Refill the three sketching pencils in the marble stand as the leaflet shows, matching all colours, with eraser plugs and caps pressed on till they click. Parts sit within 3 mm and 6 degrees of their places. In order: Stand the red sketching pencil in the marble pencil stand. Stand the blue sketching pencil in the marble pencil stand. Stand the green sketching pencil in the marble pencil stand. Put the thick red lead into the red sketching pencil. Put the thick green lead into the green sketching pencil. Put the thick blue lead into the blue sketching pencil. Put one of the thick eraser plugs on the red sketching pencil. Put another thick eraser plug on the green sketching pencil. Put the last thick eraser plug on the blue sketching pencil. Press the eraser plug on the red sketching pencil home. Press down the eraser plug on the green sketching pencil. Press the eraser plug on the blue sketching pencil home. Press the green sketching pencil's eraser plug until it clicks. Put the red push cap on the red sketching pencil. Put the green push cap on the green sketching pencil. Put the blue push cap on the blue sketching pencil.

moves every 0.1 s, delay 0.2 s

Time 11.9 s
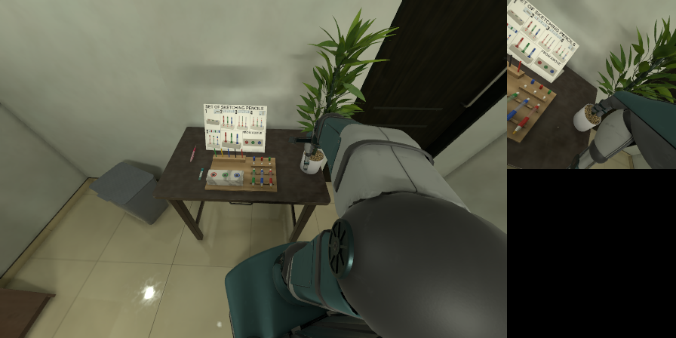C549 R554614366499600500526500597096t515488623i521606624m504606625e530533256

hold
B500500502
B500500507
B500500515
B500500523
B500500530
B500500536
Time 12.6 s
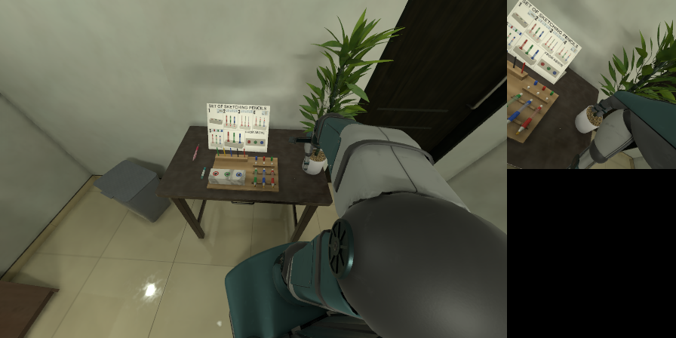C549 R554614366499600500526500597096t515488623i521606624m504606625e530533256

R499500500 B500500543
B500500549
B500500556
B500500561
B500500566
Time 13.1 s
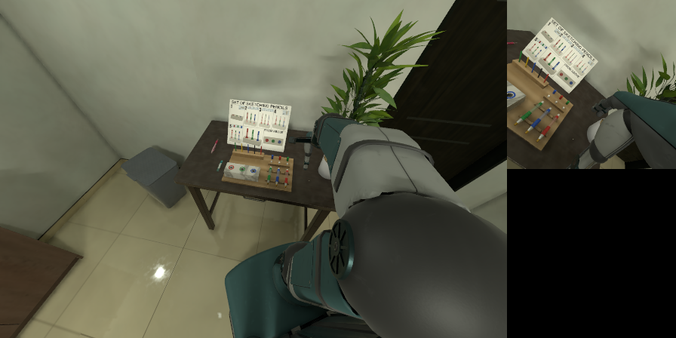C549 R554614366499600500526500597096t515488623i521606624m504606625e530533256

B500500571
B500500575
B500500578
B500500581
R499500500 B500500583
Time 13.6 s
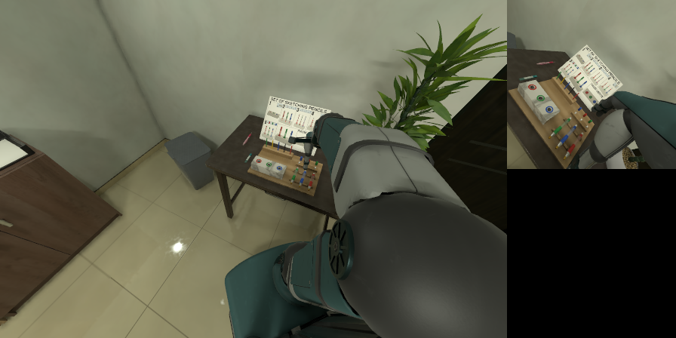C549 R554614366499600500526500597096t515488623i521606624m504606625e530533256

B500500586
B500500587
B500500587
B500500586
B500500585
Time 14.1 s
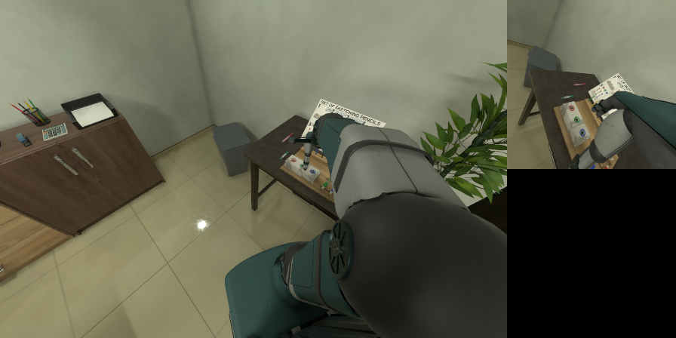C549 R554614366499600500526500597096t515488623i521606624m504606625e530533256

B500500584
B500500582
B500500580
B500500576
B500500571
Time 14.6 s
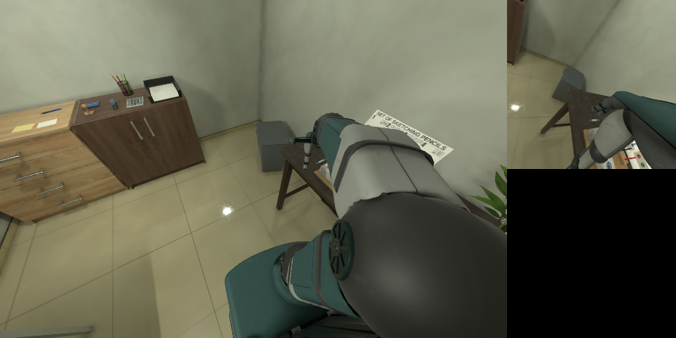C549 R554614366499600500526500597096t515488623i521606624m504606625e530533256

B500500567
B500500562
B500500556
B500500550
R501500500 B500500544
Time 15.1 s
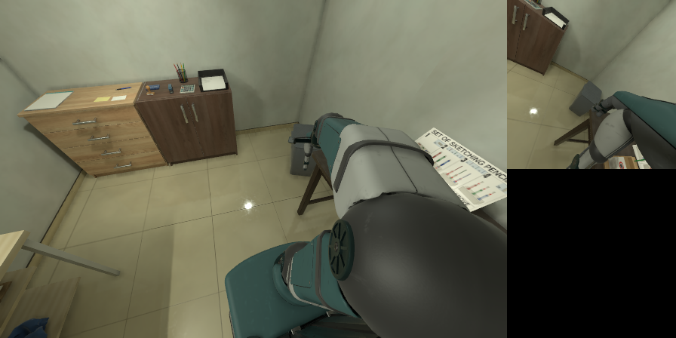C549 R554614366499600500526500597096t515488623i521606624m504606625e530533256

B500500538
B500500531
B500500523
B500500516
B500500508
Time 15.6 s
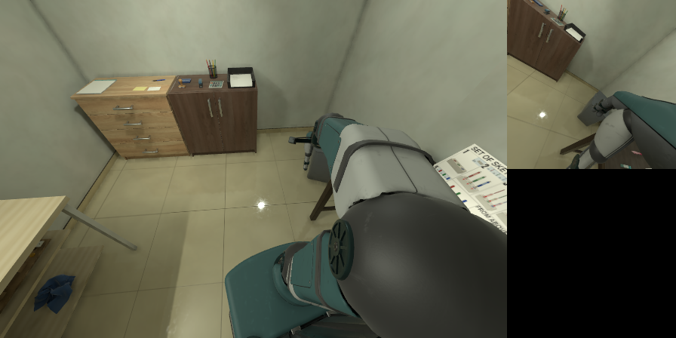C549 R554614366499600500526500597096t515488623i521606624m504606625e530533256

hold
hold
B500500500
B504500500
B512500500
B521500500
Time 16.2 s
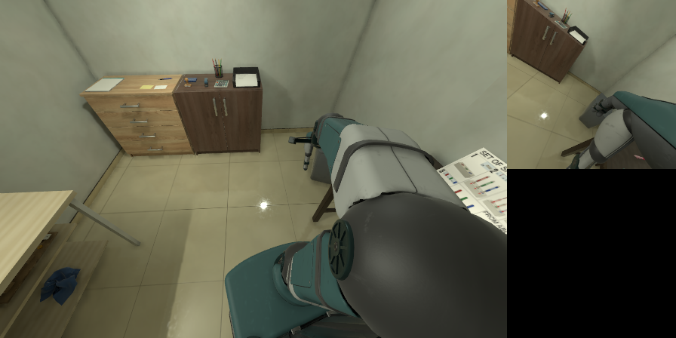C548 R554614366499600500526500597096t515488623i521606624m504606625e530533256

B529500500
B536500500
B543500500
B550500500
B557500499
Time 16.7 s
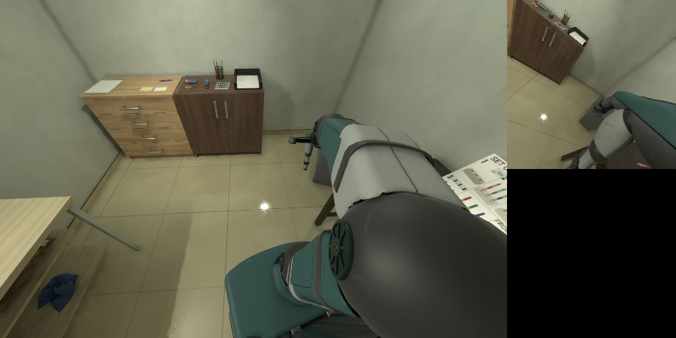C548 R554614366499600500526500597096t515488623i521606624m504606625e529533259

B562500499
B566500500
B569500500
B572500500
B573500500
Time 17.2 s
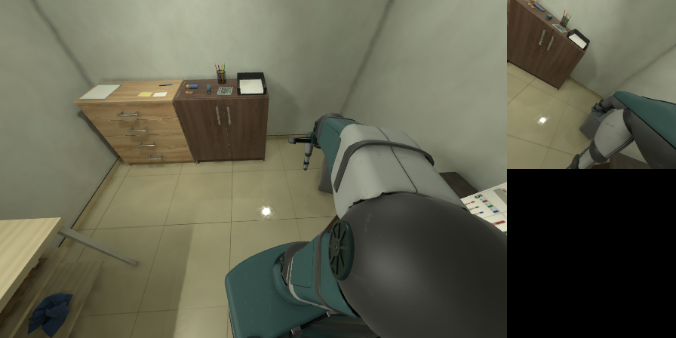C548 R554614366499600500526500597096t515488623i521606624m504606625e530533256

B573500500
B572500500
B571500499
B568500499
B564500500
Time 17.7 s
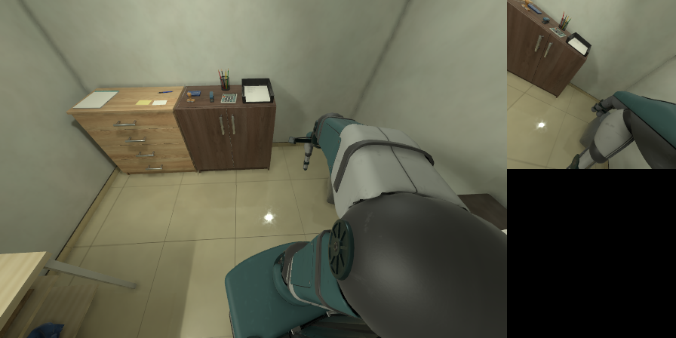C549 R554614366499600500526500597096t515488623i521606624m504606625e529533259

B558500500
B553500500
B547500500
B540500500
B532500500
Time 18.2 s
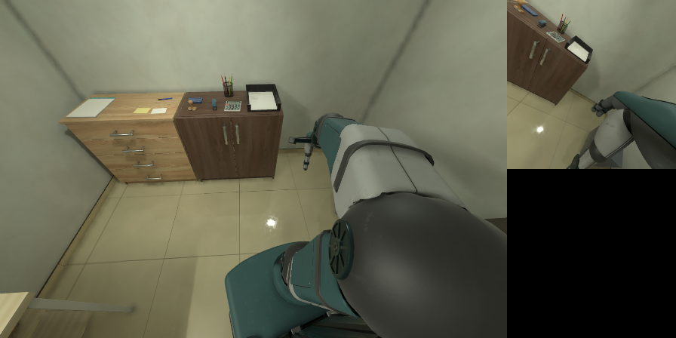C549 R554614366499600500526500597096t515488623i521606624m504606625e529533258

B525500500
B516500500
B508500500
B502500498
B500500494
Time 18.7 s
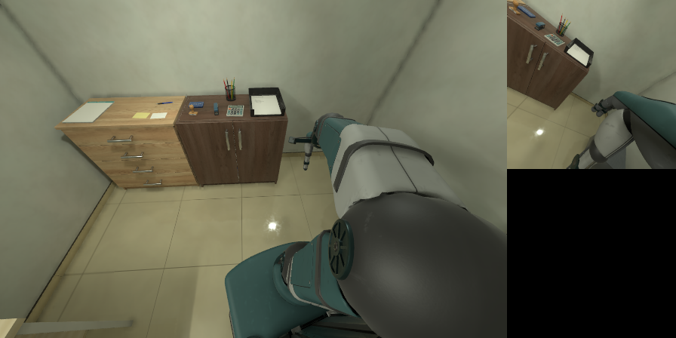C549 R554614366499600500526500597096t515488623i521606624m504606625e530533256

B500500489
B501500484
B502500478
R501500500 B503500473
B504500469
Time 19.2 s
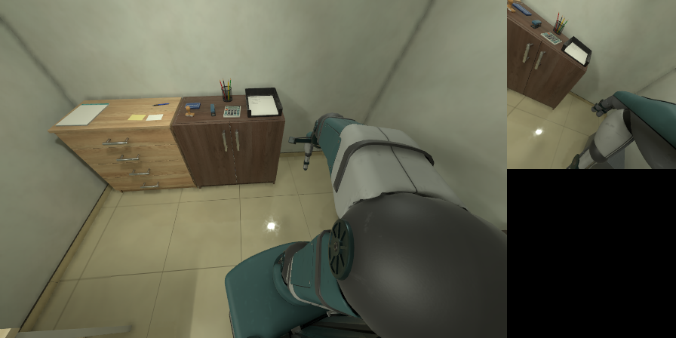C549 R554614366499600500526500597096t515488623i521606624m504606625e530533256

B504500465
B504500460
B504500455
B505500451
B506500447
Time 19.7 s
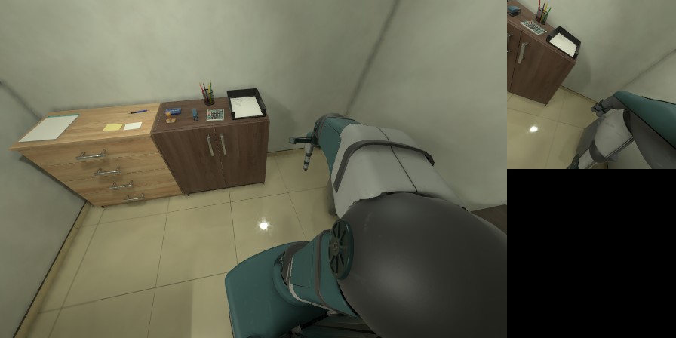C549 R554614366499600500526500597096t515488623i521606624m504606625e530533256

B506500443
B506499439
B507499435
R501500500 B507499432
B507499429
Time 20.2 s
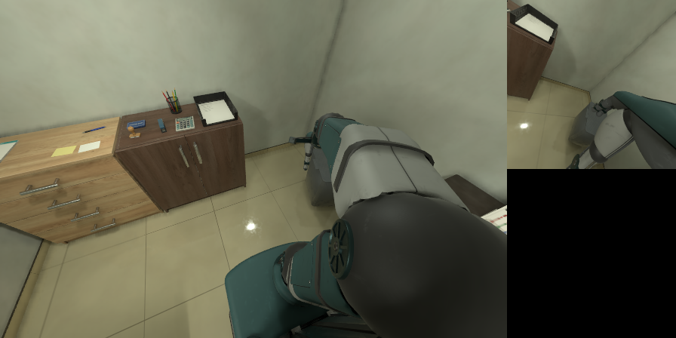C549 R554614366499600500526500597096t515488623i521606624m504606625e530533257

B508499426
B508499424
B508499421
B509499419
B509499417
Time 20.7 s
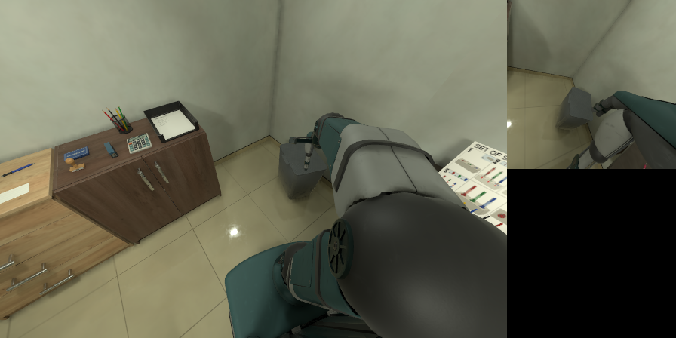C549 R555614366499600500526500596096t515488623i521606624m504606625e530533256

B509499415
B509499413
B509499413
B509499412
B509499411
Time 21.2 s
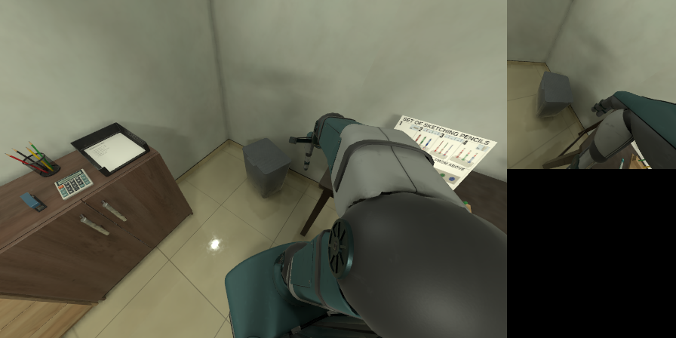C549 R554614366499600500526500596096t515488623i521606624m504606625e530533257

B509499411
B509499411
B509499411
B509499412
B509499413
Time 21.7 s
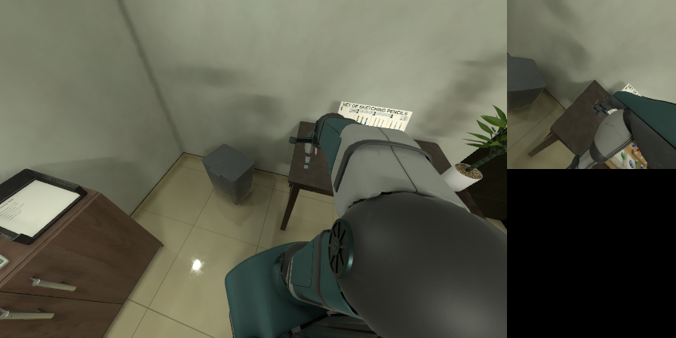C549 R554614366499600500526500596096t515488623i521606624m504606625e530533256

B509499414
B509499415
B508499417
B508499419
B508499421
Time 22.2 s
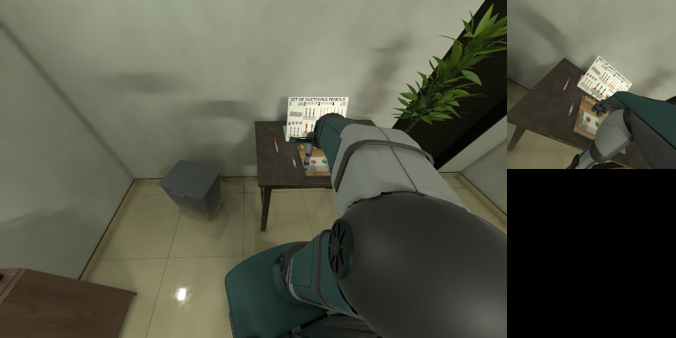C549 R554614366499600500526500596096t515488623i521606624m504606625e530533256

B508499424
B507499427
B507499430
B507499432
B507499436
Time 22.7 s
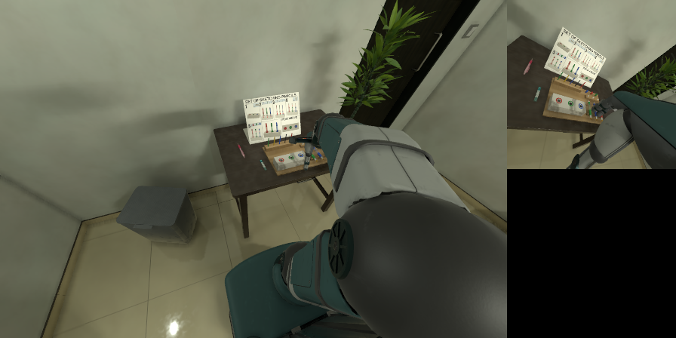C549 R554614366499600500526500596096t515488623i521606624m504606625e530533257

B506499439
B505499444
B505499448
R500500500 B505499452
B505499456
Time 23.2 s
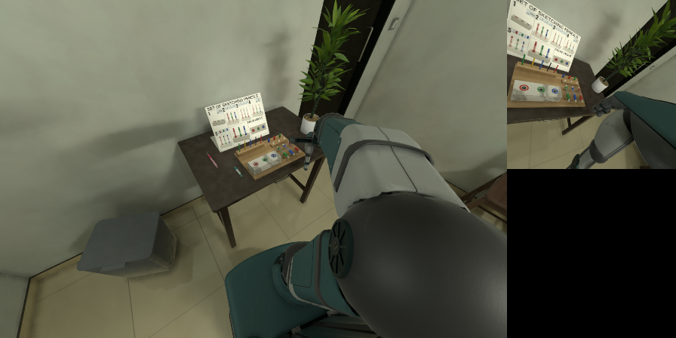C549 R554614366499600500526500596096t515488623i521606624m504606625e530533257

B504499460
B503499465
B502499470
B502499474
R500500500 B502499479
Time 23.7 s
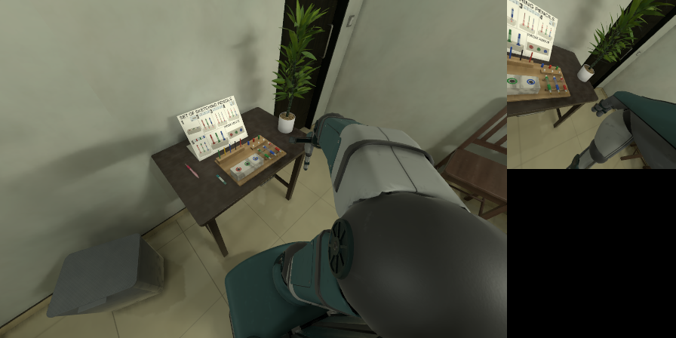C549 R554614366499600500526500597096t515488623i521606624m504606625e530533256

B502499484
R499500500 B501499490
B500499495
hold
hold
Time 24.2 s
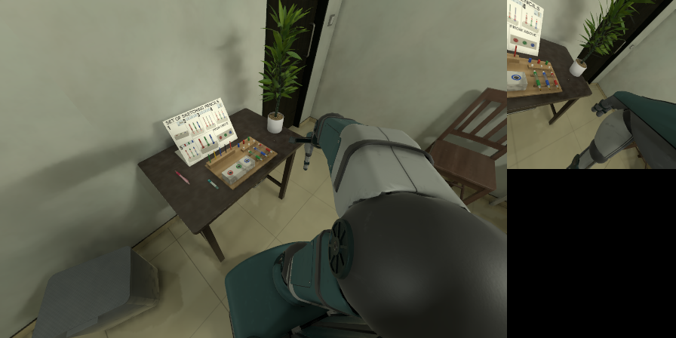C549 R554614366499600500526500597096t515488623i521606624m504606625e530533256

hold
R494506508502499501500t500506501i500494501m500493500 B500500500
R488514517504499502500t500512501i500488501m500488500
R481522525507498503500t500512501i500486501m500488500
R475525528509497503500t500512500i500489500m500488500
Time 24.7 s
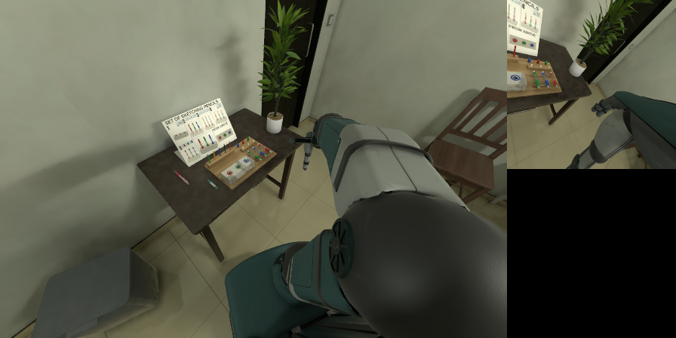C549 R552616370498600503525498597090t515494624i521599626m504600625e531532259

R469527528509497504500t500512500i500489500m500488500
R465527526509497505500t500512500i500489500m500488500
R462526522510496505500t500513500i500489500m500488500
R459524518511495505500t500511500i500488500m500488500
R454520514511493505500t500510500i500488500m500488500
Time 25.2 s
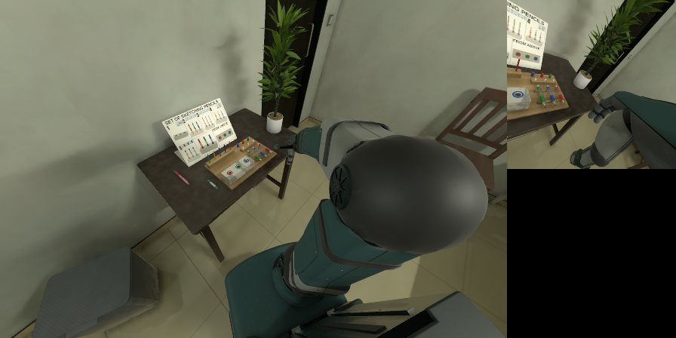C549 R536630384491598518521484597053t515513624i521580626m504581625e534531275

R452516511511492505500t500509500i500492500m500489500
R455515513514492505500t500508500i500494500m500495500
R460515517517494506500t500503500m500496500
R473517518515497506500m500499500
R486517513511499506500t500503499i500496499m500497499
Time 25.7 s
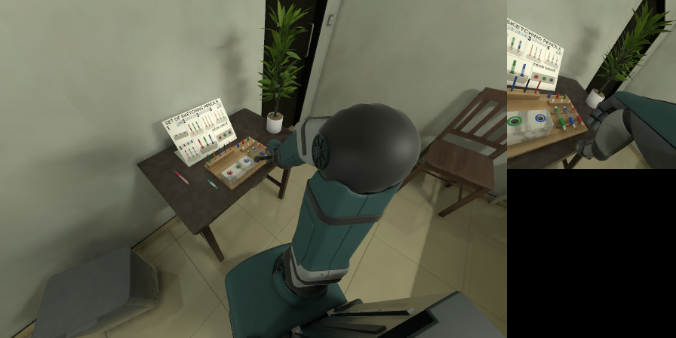C549 R516638391481592535511466593028t515525625i521568626m504568625e532533292

R494511507t500501500i500499500m500499500
R498504502502500502500t500502500
hold
hold
R503504513494503502500
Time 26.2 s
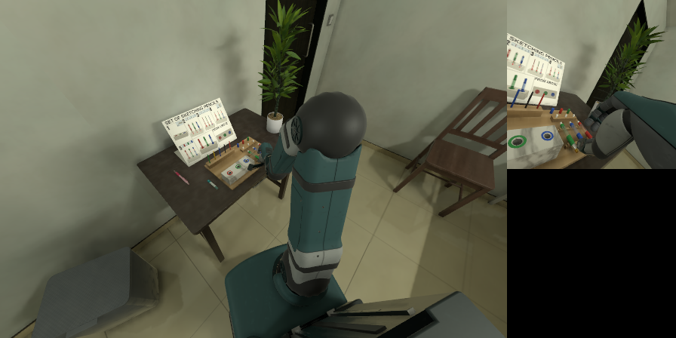C549 R511643397475585547513455589024t515527624i521566626m504566625e530537302

R507508527488506504500
R510513540482508507500
R512515547479511508500
R512516551477512508500
R512515552477512508500
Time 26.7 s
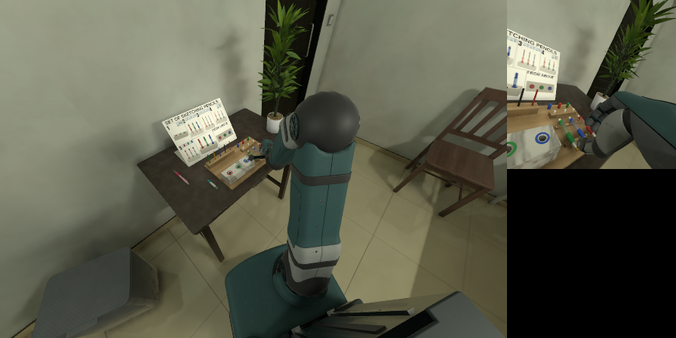C549 R514648411471591529526479594023t515528624i521566626m504566625e530541311

R511514552477513507500
R510513551478513507500
R509513548478513506500
R508511544478513505500
R505508535478513504500
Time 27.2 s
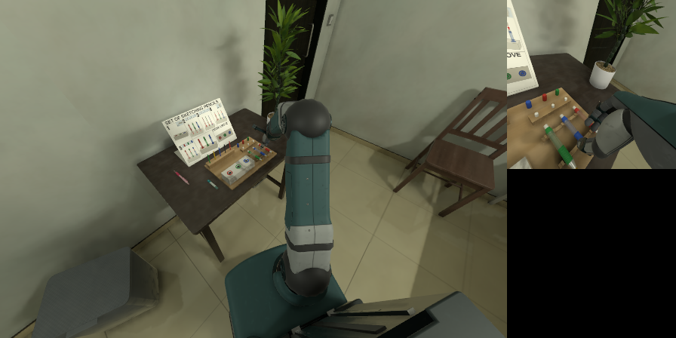C549 R518656436461592497548523585023t515528624i521566626m504566625e531559335

R503507526480512503500
R502509514487508502500
R501511505494504501500
R500506501
hold
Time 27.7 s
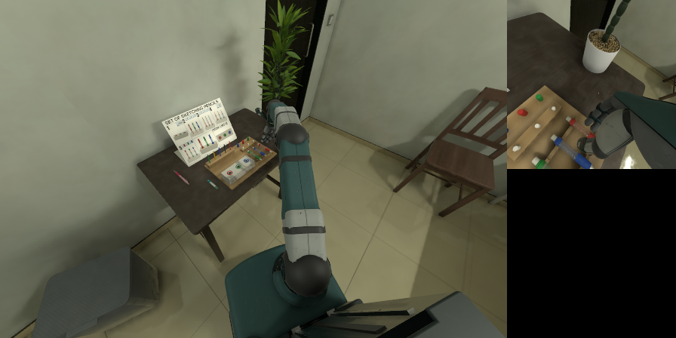C549 R519661447455586478559548565023t515528624i521566626m504566625e531584350

R500500500500500500500
hold
hold
R500509501
R500518502500499500500
R500521502
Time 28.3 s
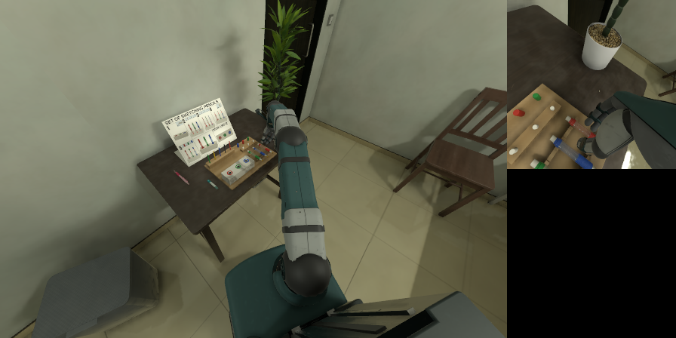C549 R519665447455586477559548565023t515528624i521566626m504566625e531585351

R500517501
R501514500
R501512500
hold
R500502500
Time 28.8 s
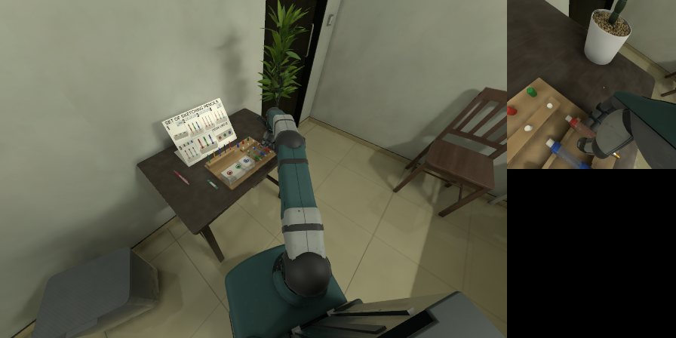C549 R519673448455586477559548565023t515528624i521566626m504566625e531590353

Rm500501500
hold
Rt500505500i500494500m500495500
Rm500496500
Rt500505500i500493500m500495500
Rt500504500i500493500m500495500
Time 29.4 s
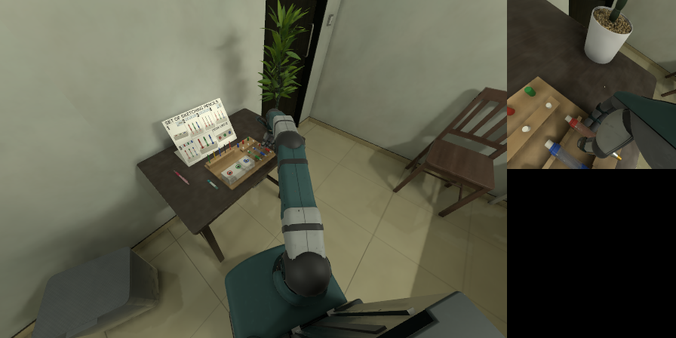C549 R519673448455586477559548565015t515531624i521561626m504562625e531590353

Rt500502500i500493499
Rt500499500i500499499m500495500
Rt500505498i500495498m500500499
Rt501511497i499493498m500499499
Rt501516495i499490497m500498498
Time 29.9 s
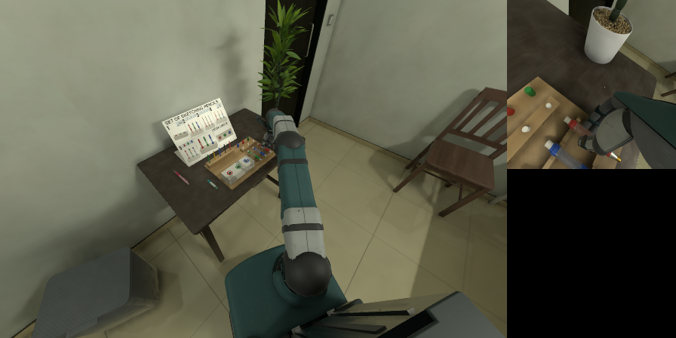C549 R519673448455586477559548565012t515531625i521558626m504558626e531590353

hold
R500499499i499489496m500496498
R500492499
R500485500t501513496
R500482500
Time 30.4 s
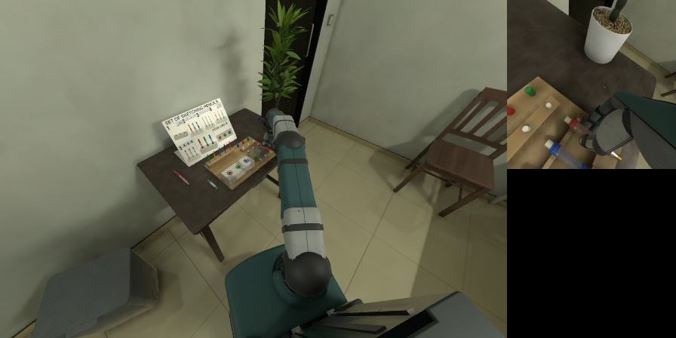C549 R519671447455586477559548565010t515533624i521557626m504559625e531589353

R500484500
R500490500
hold
hold
hold
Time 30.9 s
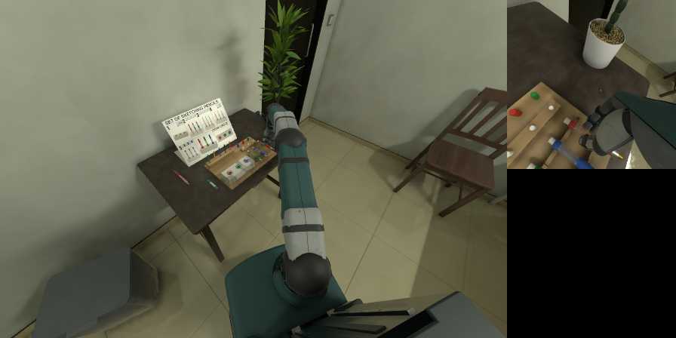C549 R519665448455586477559548565010t515533624i520557626m504559625e531586352

R493492492506502501500
R485485483512505503500
R478479472517508505500
R474480466520509507500
R471482462522509509500
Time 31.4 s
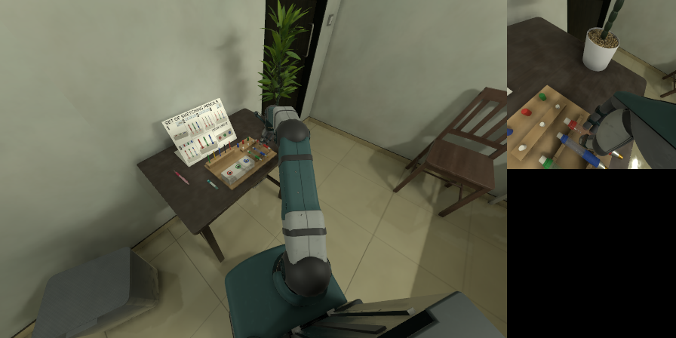C549 R512659440449586498562538568010t515533624i520557626m504559625e529569342

R470483459522507511500
R470485459522506512500
R470487460522504513500
R470489460521503515500
R470491461521502516500
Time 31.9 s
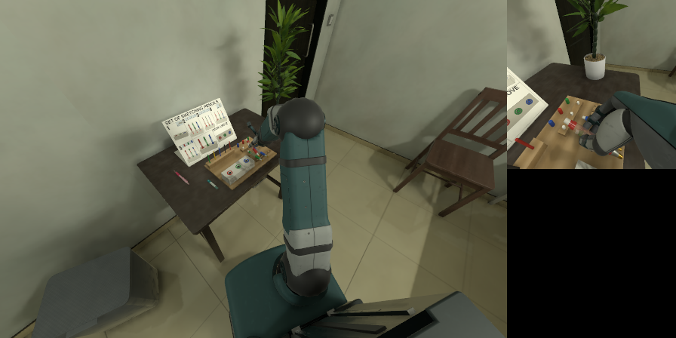C549 R498651423436570533564524573010t515533624i520557626m504559625e525547321

R471492462520500516500
R472493463520498517500
R473495465520497518500
R474497467520496519500
R476499469519496519500
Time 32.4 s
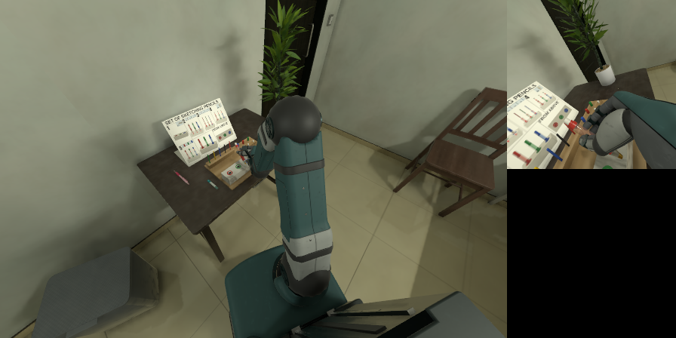C549 R483644402420527553558512581010t515533624i520557626m504559625e520546319

R479500472519495519500
R483502477518495518500
R487505483516495517500
R492510490511497513500
R496514497506498507500
